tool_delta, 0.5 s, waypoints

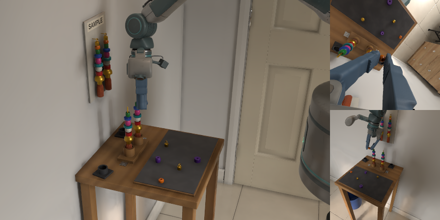R -67 595 1198, 0 97 -24, 2 -24 -97, 14. Base. Camera 1609, 0 45 89, 100 -1 0

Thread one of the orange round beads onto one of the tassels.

R456484475500499500497 B500500500
